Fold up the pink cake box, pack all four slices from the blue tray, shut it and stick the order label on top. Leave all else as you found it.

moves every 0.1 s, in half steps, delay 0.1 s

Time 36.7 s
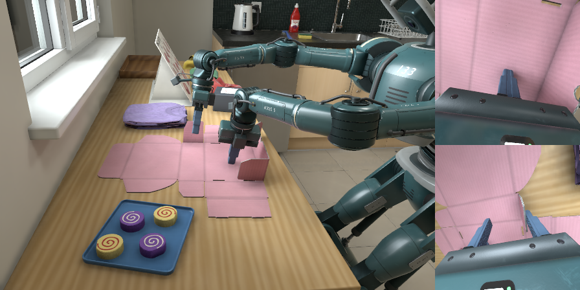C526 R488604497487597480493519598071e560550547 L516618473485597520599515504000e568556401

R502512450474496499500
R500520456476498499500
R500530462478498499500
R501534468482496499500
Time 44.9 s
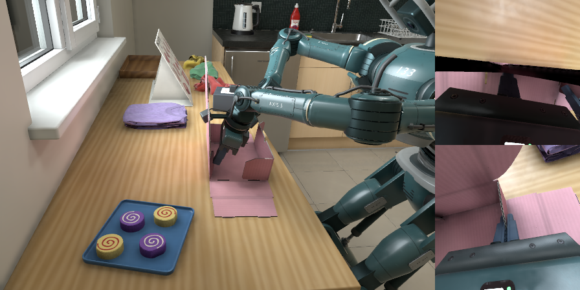C526 R511614507436577497496500600002e570545575 L505611459466593517506484598000e571548392

L552444508504502500500
L528424499508504500500
L507416486510504498500
L497438484508502498500
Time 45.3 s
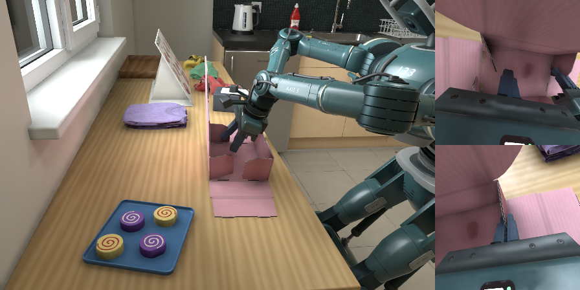C526 R511614507436577497496500600002e570545575 L516600461466592520507481598000e575542387

L496474492
hold
L498500500
hold
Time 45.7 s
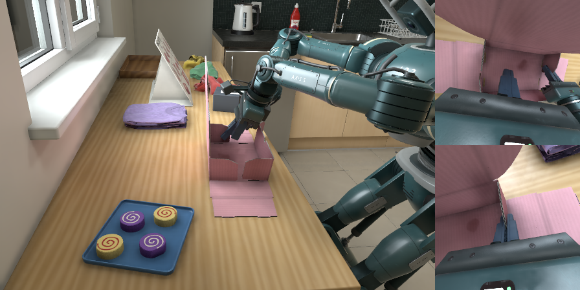C526 R511614507436577497496500600002e570545575 L516591459466591523508478597000e577540384

hold
R502518500 L499500472508502496500
L501498438518502491500e535520441
R502520498 L502496406529502487500e553526422
